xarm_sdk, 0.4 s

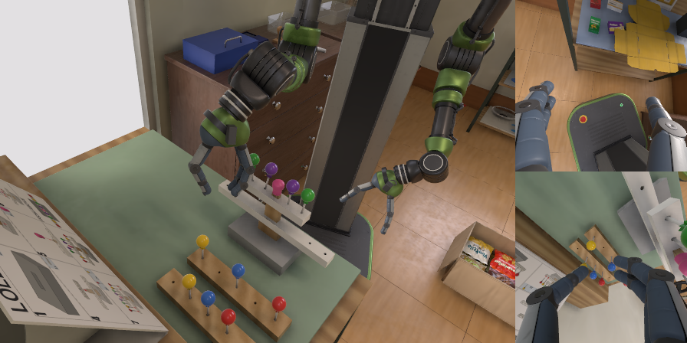R 601 -257 990, 31 8 -95, -56 82 -11, 36, tips 0 -27 145, 12 26 147, -12 26 147. L 255 83 705, 44 -33 -83, -38 -91 16, 126, tips 0 75 145, 12 -74 147, -12 -74 147. Base. Camera 1063 -89 1455, -74 -16 -65, -29 95 10
right.set_servo_cartesian([600.8, -257.2, 989.5, -173.1, 17.1, -143.7])
right.set_gripper_position(242)
right.move_thumb(0.0, -26.9, 145.0)
right.move_index(11.5, 26.1, 146.7)
right.move_middle(-11.5, 26.1, 146.6)
left.set_servo_cartesian([254.8, 82.7, 705.3, 169.1, -31.8, -16.7])
left.set_gripper_position(850)
left.move_thumb(0.0, 75.2, 145.4)
left.move_index(11.5, -74.1, 146.5)
left.move_middle(-11.5, -74.1, 146.5)
base.move(0.0, 0.0, 0.0)

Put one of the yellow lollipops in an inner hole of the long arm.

right.set_servo_cartesian([643.0, -274.2, 923.0, -181.0, 18.4, -161.9])
right.set_gripper_position(246)
right.move_thumb(0.0, -27.5, 144.9)
right.move_index(11.5, 26.2, 146.6)
right.move_middle(-11.5, 26.2, 146.5)
left.set_servo_cartesian([254.9, 82.7, 705.3, 169.1, -31.8, -16.7])
base.move(0.1, -0.1, 0.0)
